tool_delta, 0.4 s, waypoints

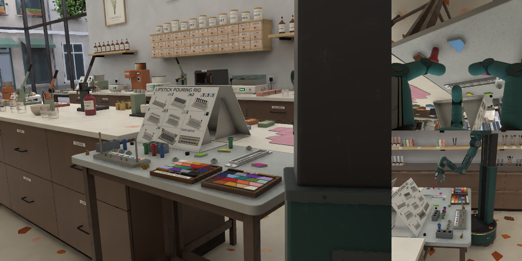R 349 277 1153, -18 92 34, -98 -20 2, 42, tips 0 -29 137, 26 15 137, -25 15 137. Base. Camera 362, -1 18 98, 100 5 0

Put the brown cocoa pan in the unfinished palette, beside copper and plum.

R431446527525480568499t500500500i500500500m500500500 B500500500
